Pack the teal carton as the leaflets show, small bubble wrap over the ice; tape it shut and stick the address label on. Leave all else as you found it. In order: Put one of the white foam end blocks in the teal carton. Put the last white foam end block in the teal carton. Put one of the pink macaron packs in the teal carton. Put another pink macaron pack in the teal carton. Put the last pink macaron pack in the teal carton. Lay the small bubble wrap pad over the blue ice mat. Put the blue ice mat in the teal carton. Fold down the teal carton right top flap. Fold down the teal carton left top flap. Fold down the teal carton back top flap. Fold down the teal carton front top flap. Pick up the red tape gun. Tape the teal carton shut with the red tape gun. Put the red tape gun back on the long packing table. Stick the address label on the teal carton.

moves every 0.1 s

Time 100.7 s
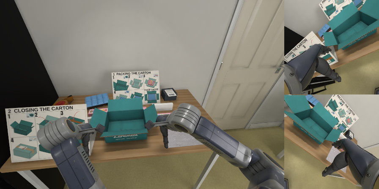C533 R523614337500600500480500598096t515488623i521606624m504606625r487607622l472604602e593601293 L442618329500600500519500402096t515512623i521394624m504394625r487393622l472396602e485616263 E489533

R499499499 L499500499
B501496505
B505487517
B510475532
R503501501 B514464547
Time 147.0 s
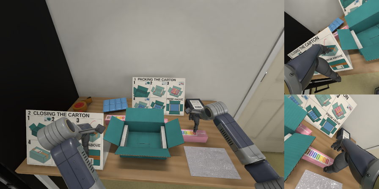C533 R578637373499600500509500600078t515500625i521593625m504593625r488594621l472595607e600609276 L441618329500600500519500402096t515512623i521394624m504394625r487393622l472396602e485616263 E489533

R512517500
R505508499
R501502499
hold
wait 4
R498498499
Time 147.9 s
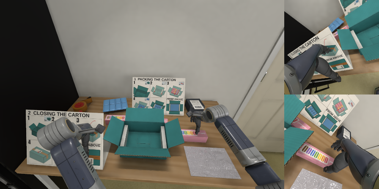C533 R580641373500600500509500600078t515500625i521593625m504593625r488594621l472595607e600610275 L441618329500600500519500402096t515512623i521394624m504394625r487393622l472396602e485616263 E489533

hold
hold
hold
R496507499
R494516500500499500500
R492523501
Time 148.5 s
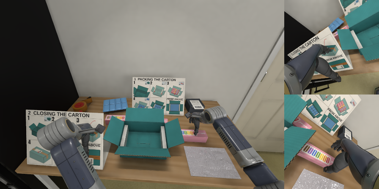C533 R579644374500600500508500600078t515500625i521593625m504593625r488594621l472595607e599612275 L441618329500600500519500402096t515512623i521394624m504394625r487393622l472396602e485616263 E489533

R492526501
R493526500
R496522499e495506497
R498518499
R499513499
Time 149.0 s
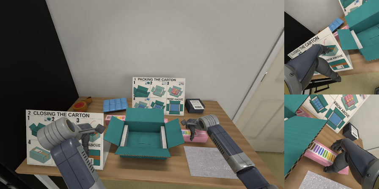C533 R576657374500600500508500600078t515500625i521593625m504593625r488594621l472595607e595616273 L441618329500600500519500402096t515512623i521394624m504394625r487393622l472396602e485616263 E489533

R499507499500499500500
hold
hold
Rt500503500i500496500m500496500r500495500l500491502
Rt500504500i500495500m500495500l500489502
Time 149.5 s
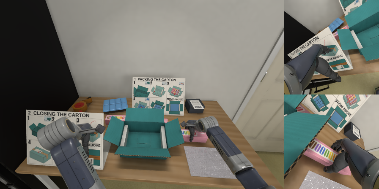C533 R576659374500600500507500600074t515502625i521591625m504591625r488591621l472589608e595617273 L441618329500600500519500402096t515512623i521394624m504394625r487393622l472396602e485616263 E489533

Rt500504500i500495500m500495500r500495500l500491501
Rt500504500i500495500m500495500r500495500l500494500
Rt500504500i500495500m500495500r500495500l500494500
Rt500504500i500495500m500495500r500495500l500494500
Rt500504500i500495500m500495500r500495500l500494500
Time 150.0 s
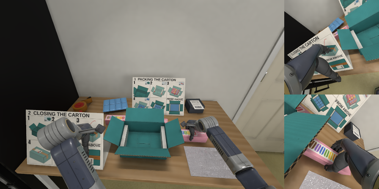C533 R576659374500600500507500600060t515508625i521583625m504583625r488583621l472578609e595617273 L441618329500600500519500402096t515512623i521394624m504394625r487393622l472396602e485616263 E489533

Rt500504500i500495500m500495500r500495500l500499500
Rt500504500i500495500m500495500r500495500
Rt500499500i500495500m500495500r500495500
Ri500495500m500495500r500495500
Rt500505500i500499500m500499500r500496500l500499500
